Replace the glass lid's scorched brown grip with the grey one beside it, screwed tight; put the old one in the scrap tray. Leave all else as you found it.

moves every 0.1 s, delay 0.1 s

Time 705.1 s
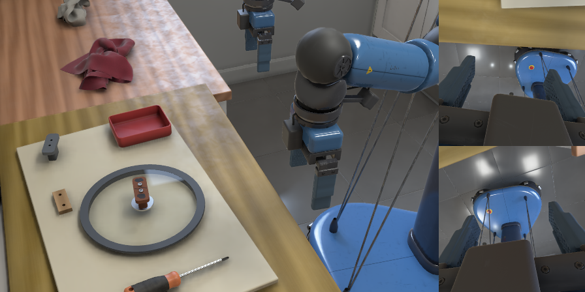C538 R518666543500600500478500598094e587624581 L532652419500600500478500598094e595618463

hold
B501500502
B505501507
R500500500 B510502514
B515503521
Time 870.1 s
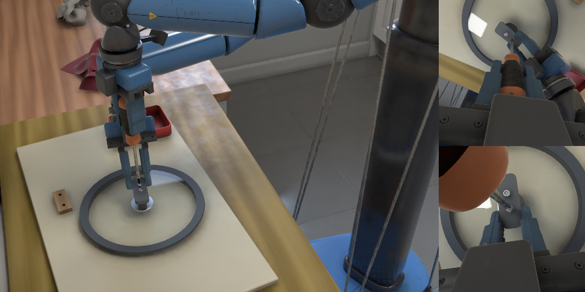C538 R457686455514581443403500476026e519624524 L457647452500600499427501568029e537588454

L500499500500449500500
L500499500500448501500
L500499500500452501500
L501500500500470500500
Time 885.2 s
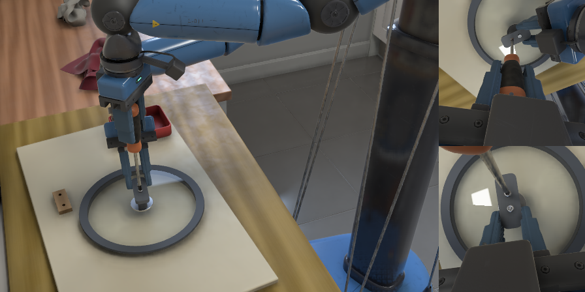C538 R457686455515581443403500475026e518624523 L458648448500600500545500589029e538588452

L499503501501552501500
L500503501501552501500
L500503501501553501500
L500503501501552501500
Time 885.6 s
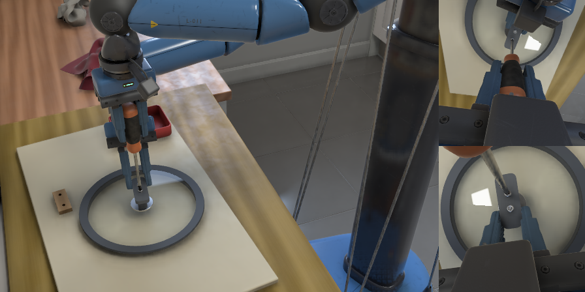C538 R457686455514581443403500475026e519624523 L458649448500600501595500531029e538588451

L500503501501552501500
L500503501501553501500
L500503501501553500500
L500503501501552500500
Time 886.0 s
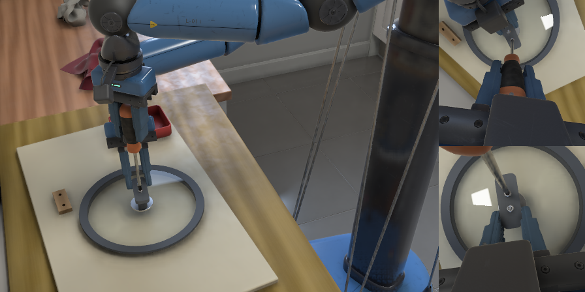C538 R457686455514581443403500475026e518624523 L458649448501600501589500454029e538587451

L501503501501552500500
L501502501501549500500
L501499501501531500500
L501495501500507500500
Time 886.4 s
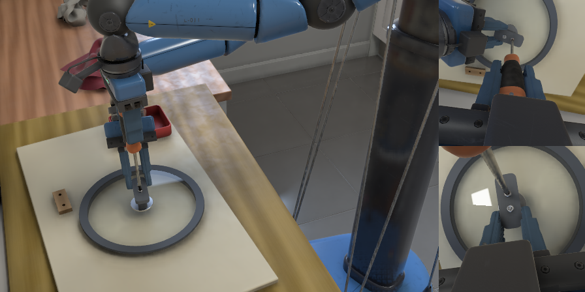C538 R457686455514581443403500475026e519624523 L458649448502600501533500406029e537587451

L501495501500480500500
L500497501500459500500
L500499500500451500500
L500499500500449500500
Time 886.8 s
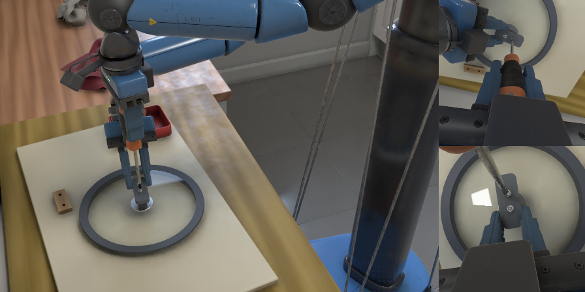C538 R457686455514581443403500475026e519624523 L458647448501600501554500416029e538587451

L500499500500448500500
L500499500500448500500
L500500500500449500500
L500500500500449500500
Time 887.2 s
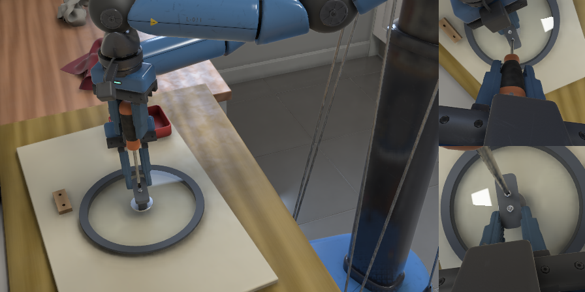C538 R457686455515581443403500475026e519624523 L458647448500600502598500478029e538588451

L500499500500448500500
L500499500500448500500
L500500500500449500500
L500499500500449500500
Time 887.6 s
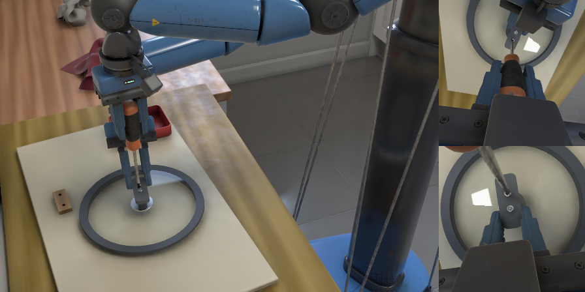C538 R457686455515581443403500475026e519624523 L458647448499600501585501553029e539589451

L500499500500448500500
L500499500500448500500
L500499500500449500500
L500499500500449500500
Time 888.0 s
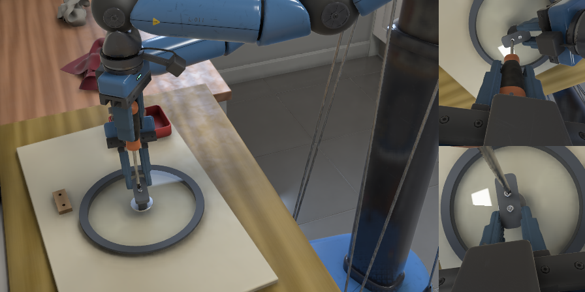C538 R457686455515581443403500475026e519624523 L458647448499600500522501597029e539589452

L501500500500448500500
L501499499500448500500
L500499499500449500500
L500499500500449500500
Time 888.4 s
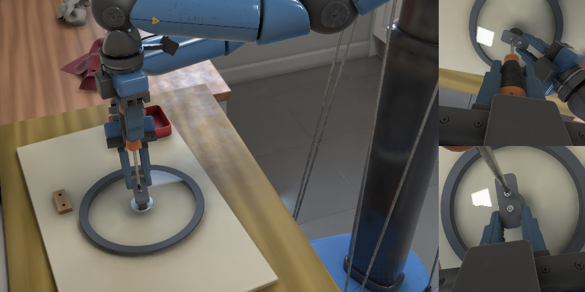C538 R457686455515581443403500475026e519624523 L458647448499600499447501585029e539589452

L501500500500448500500
L501500500500448500500
L500499500500448500500
L500499500500452500500
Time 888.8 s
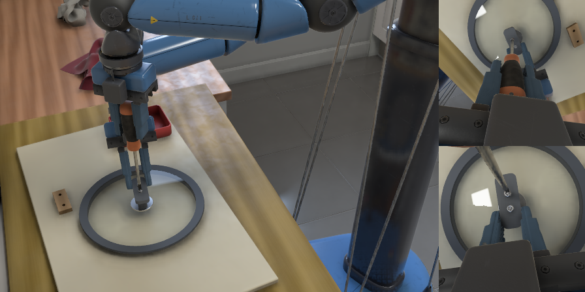C538 R457686455515581443403500475026e519624523 L458647448501600499403501523029e538588452

L500499500500470500500
hold
hold
L500500500499500500500
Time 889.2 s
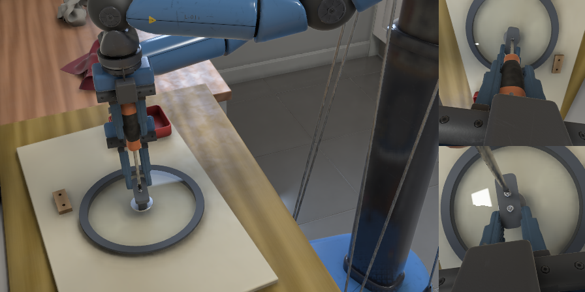C538 R457686455515581443403500475026e519624523 L458647448501600499403501477029e537587452

hold
hold
L500501500
L500503500
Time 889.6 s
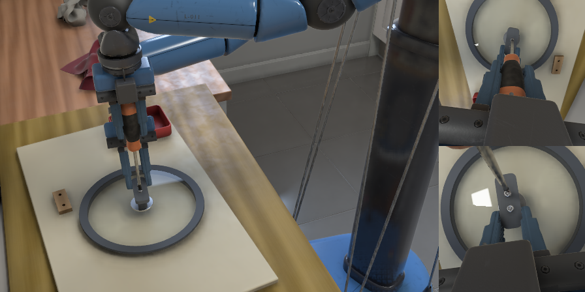C538 R457686455515581443403500475026e519624523 L458647448501600498403501477029e537587452

L500504500
L500505500501503500500
L500505500501521500500
L500505500501541501500
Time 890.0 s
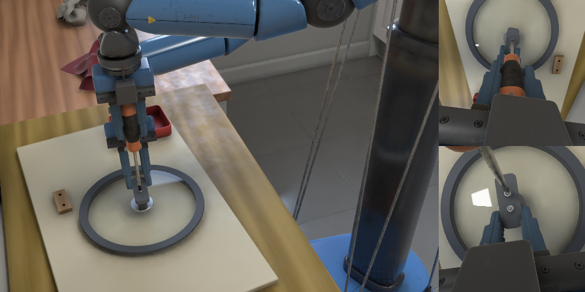C538 R457686455515581443403500475026e518624523 L458648448502600498402501478029e537586452

L500505500500551501500
L500505500500552501500
L500506500501552501500
L499506500501553501500
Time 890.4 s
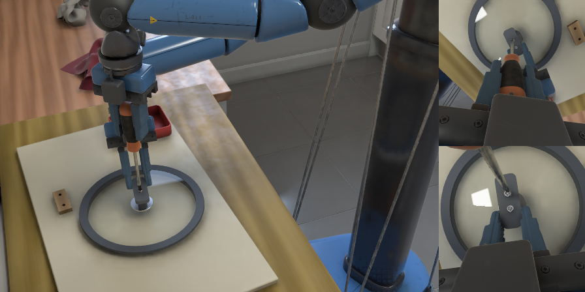C538 R457686455515581443403500475026e518624523 L458648448501600498411502545029e538588452

L499506500501553501500
L500506501500552501500
L500506501500552501500
L500506501501552501500
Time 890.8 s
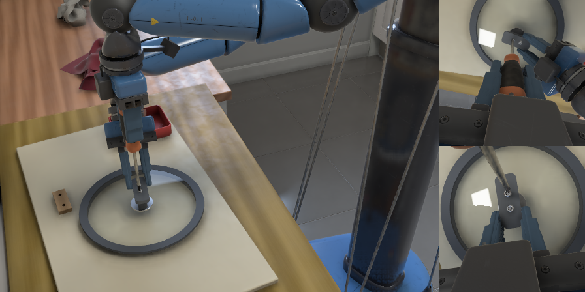C538 R457686455515581443403500475026e518624523 L458648448499600498469501595029e538588452

L500506501501552500500
L500506501501553500500
L500506501501553500500
L501506501501553500500
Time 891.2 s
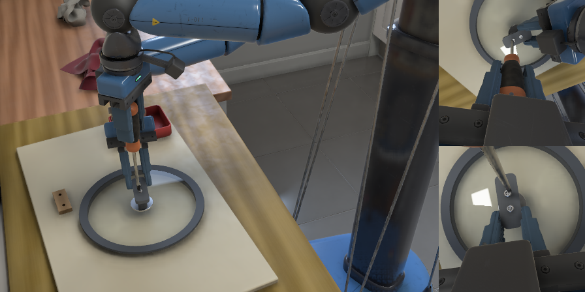C538 R457686455514581443403500475026e518624523 L458648448499600499545501589029e538589452

L501506501501552500500
L501506501501552500500
L501506501501552500500
L502506501501553500500
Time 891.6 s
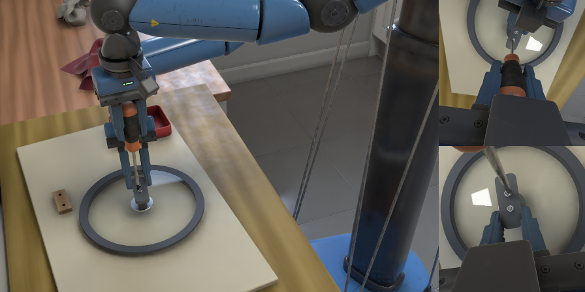C538 R457686455514581443403500475026e518624523 L458648448499600501595501531029e538588451

L502506501501553500500
L502506501501552500500
L502506501501552499500
L502506501501553499500
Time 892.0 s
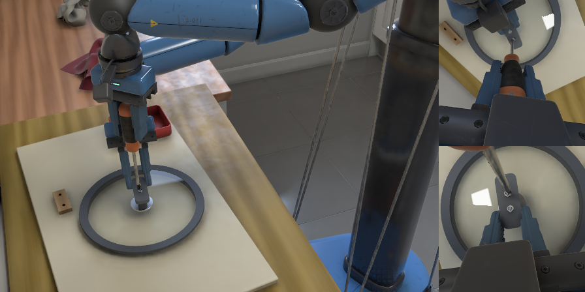C538 R457686455514581443403500475026e518624523 L458648448500600501589501454029e538588451

L502506501501552499500
L502505501500549499500
L502502501500531499500
L502499500501507499500
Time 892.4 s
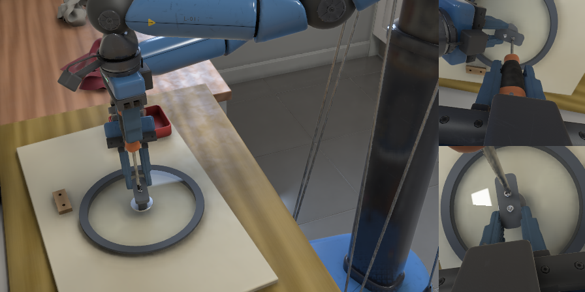C538 R457686455514581443403500475026e519624523 L458648448501600500533500405029e537587451

L502498500501480500500
L500497500500459500500
L500499500500451500500
L500499500500449500500
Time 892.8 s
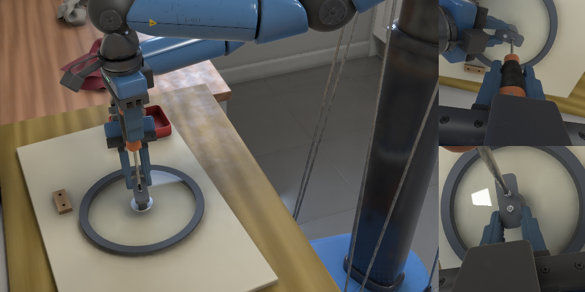C538 R457686455514581443403500475026e519624523 L458648448501600501553501415029e537587451

L501499500500449500500
L500499500500448500500
L500500500500448500500
L500500500500449500500
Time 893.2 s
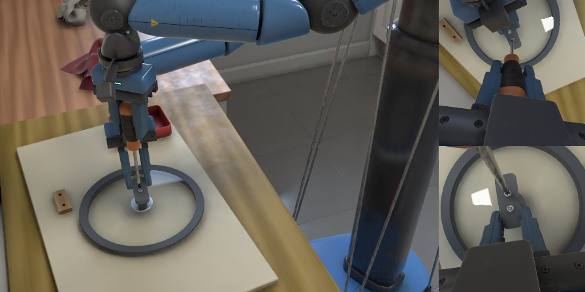C538 R457686455514581443403500475026e519624523 L458647448500600502597501477029e538588451

L500500500500449500500
L500499500500448500500
L500499500500448500500
L500499500500449500500
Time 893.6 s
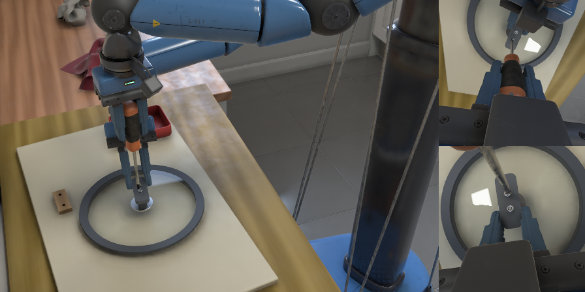C538 R457686455514581443403500475026e519624523 L458647448498600501585501553029e539589451

L500499500500449500500
L500499500500448500500
L501500500500448500500
L501500500500449500500
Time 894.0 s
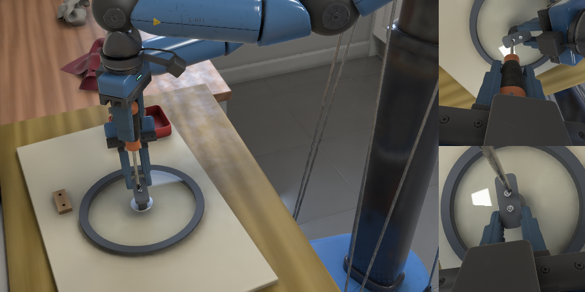C538 R457686455515581443403500475026e519624523 L458647448498600499523501597029e539589452

L500499500500449500500
L500499500500448500500
L500499500500448500500
L501499499500448500500
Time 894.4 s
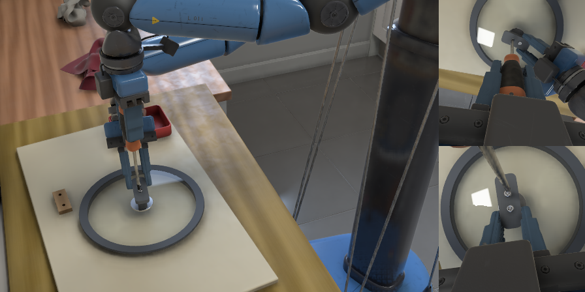C538 R457686455515581443403500475026e519624523 L458647448499600498448501585029e538589452

L501499499500448500500
L501500500500449500500
L500500500500449501500
L500499500500452501500
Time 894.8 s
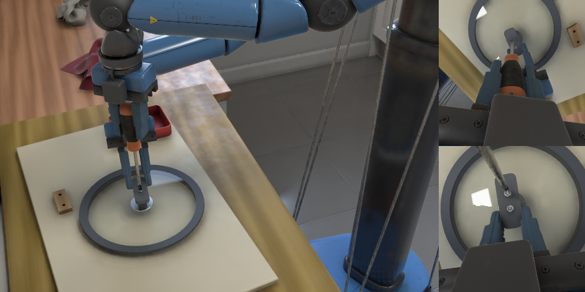C538 R457686455515581443403500475026e519624523 L458647448501600498403501523029e538588452

L500499500500470500500
L500499500500489500500
hold
hold
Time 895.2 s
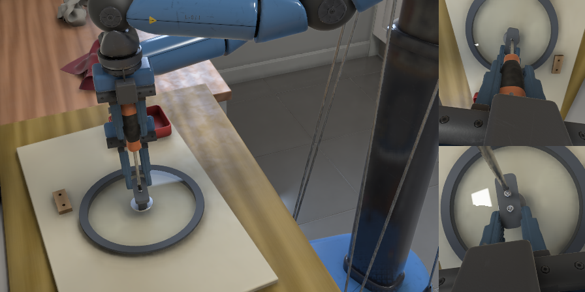C538 R457686455515581443403500475026e519624523 L458647448501600499403501477029e538587452

L501502501
L501504501
L500504501
L500505500500504500500
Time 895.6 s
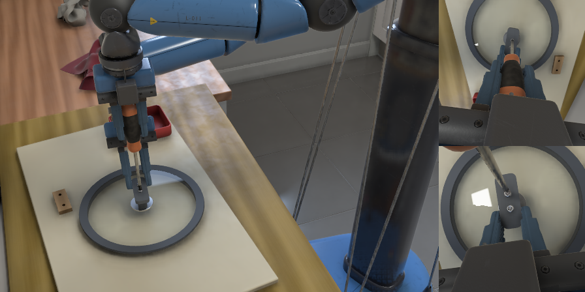C538 R457686455515581443403500475026e519624523 L458648448501600498403501477029e538588452

L500506500500522500500
L500506500501541500500
L500506500501550500500
L500506500501552500500
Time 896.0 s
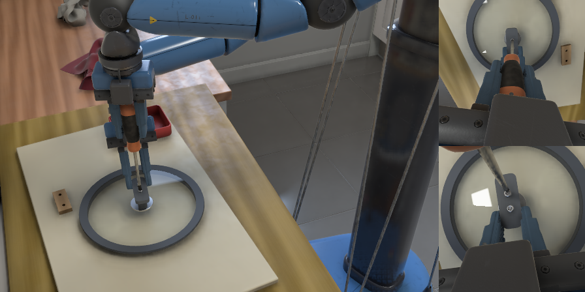C538 R457686455515581443403500475026e518624523 L458648448501600498400501508029e537587452

L501506500500553500500
L501506500500553500500
L500506500501552500500
L500506500501552500500
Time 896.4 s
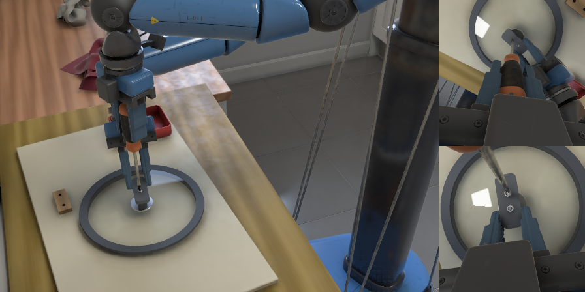C538 R457686455514581443403500475026e518624523 L458648448500600498436502577029e538588452

L500506501501552501500
L500506501501553501500
L500506501501553500500
L500506501501552500500
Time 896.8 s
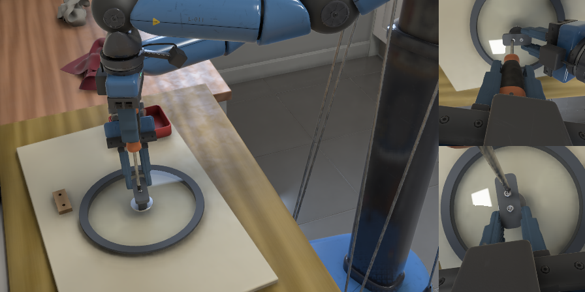C538 R457686455514581443403500475026e518624523 L458648448499600499508501600029e539589452

L501506501501552500500
L501506501501553500500
L501506501501553500500
L501506501501552500500
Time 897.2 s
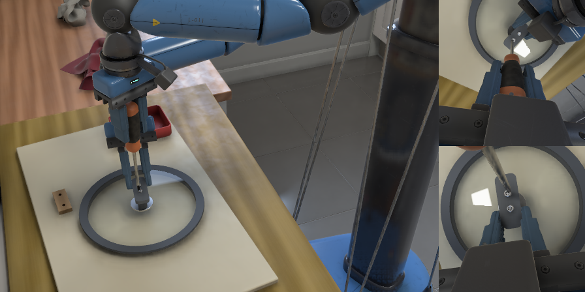C538 R457686455514581443403500475026e518624523 L458648448499600500576501565029e539589452

L501506501501552499500
L501506501501553499500
L502506501501553500500
L502506501501552500500
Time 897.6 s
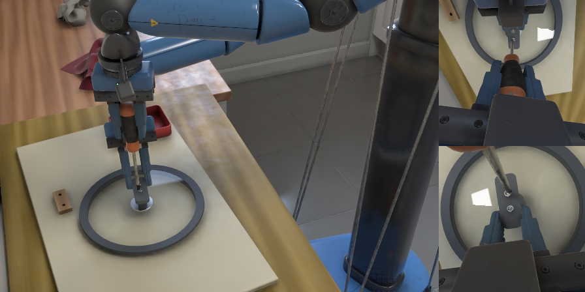C538 R457686455514581443403500475026e518624523 L458648448500600501600500492029e538588451

L502506501501552499500
L502506501501553499500
L502506501501553499500
L502506501501548499500
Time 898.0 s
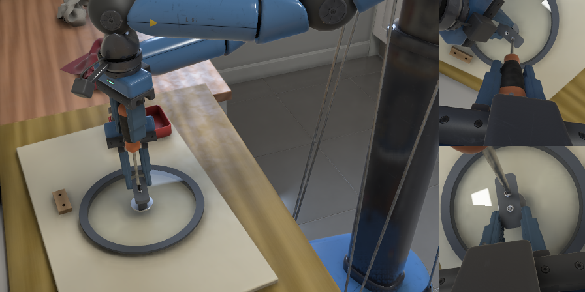C538 R457686455514581443403500475026e518624523 L458648448500600501564500424029e537587451

L502502500501530499500
L502499501501508499500
L501497500500481500500
L500497500500459500500
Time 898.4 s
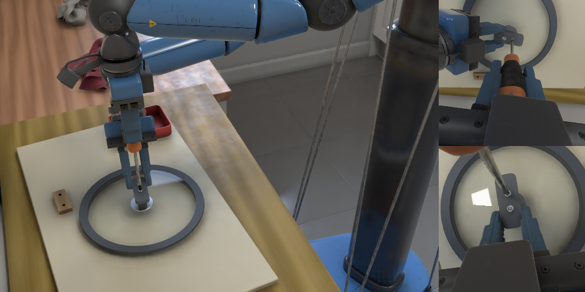C538 R457686455514581443403500475026e519624523 L458648448502600501526501403029e537587451

L501499500500450500500
L500499500500449500500
L500500500500449500500
L500499500500449500500
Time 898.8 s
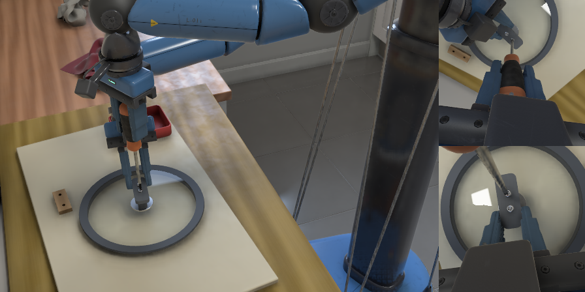C538 R457686455514581443403500475026e519624523 L458648448500600502581501442029e538588451

L500499500500449500500
L500500500500448500500
L500500500500448500500
L500499500500449500500
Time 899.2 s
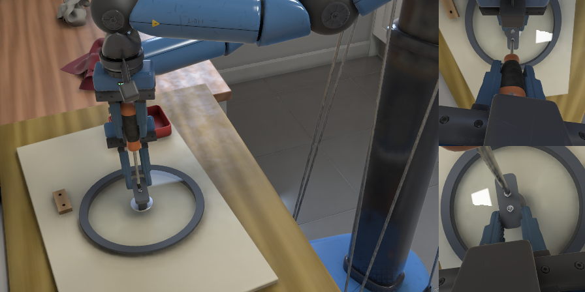C538 R457686455514581443403500475026e519624523 L458648448499600501599501516029e539589451

L500499500500449500500
L500499500500448500500
L500499500500448500500
L500499500500448500500
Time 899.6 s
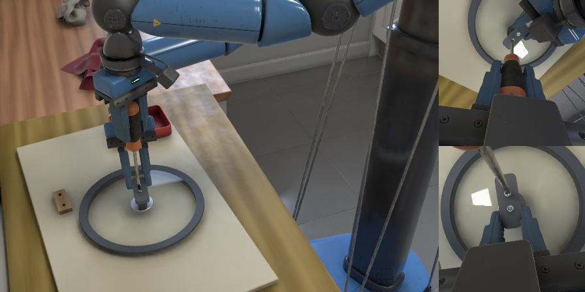C538 R457686455514581443403500475026e519624523 L458648448498600500559501581029e539590452

L500500500500448500500
L500500500500449500500
L500499500500449500500
L500499500500448500500
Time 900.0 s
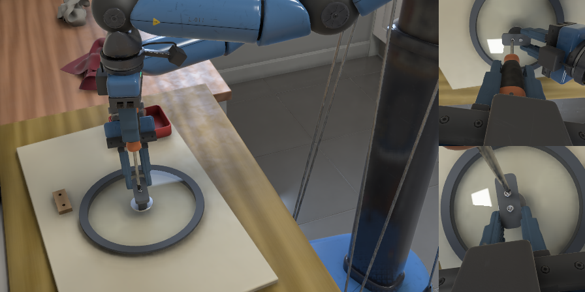C538 R457686455514581443403500475026e519624523 L458648448499600499484501599029e539589452

L500499500500448500500
L501499500500449500500
L501500500500449500500
L501500499500448500500
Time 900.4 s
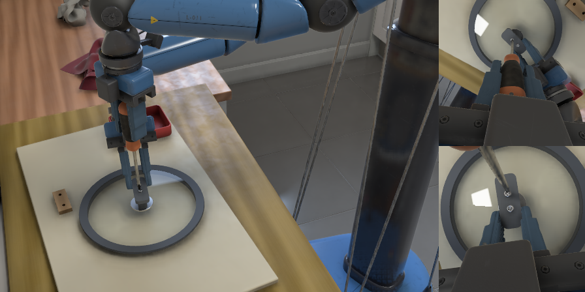C538 R457686455514581443403500475026e519624523 L458647448500600498419501559029e538588452

L500499499500448501500
L500499500500452501500
L500500501500470500500
hold
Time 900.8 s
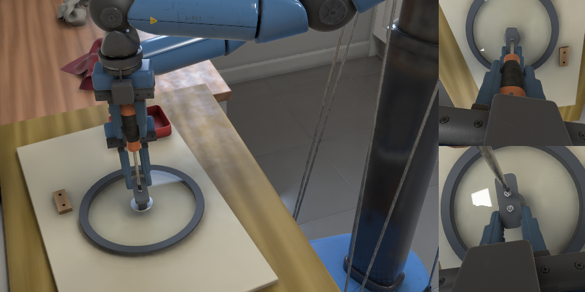C538 R457686455514581443403500475026e519624523 L458648448501600499401500486029e538588452

L500499500
L500499500500500500500
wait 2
L501500500
L501502500
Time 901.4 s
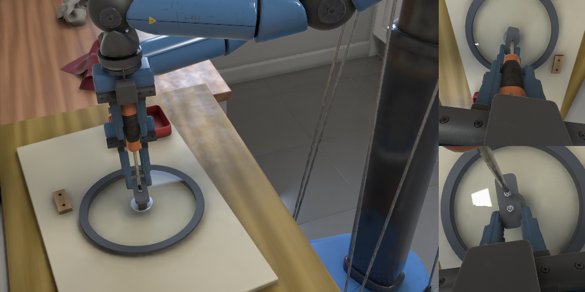C538 R457686455514581443403500475026e519624523 L458648448501600499403501477029e537587452

L501503500
L500503500500503500500
L500503499500522500500
L500503499500541500500
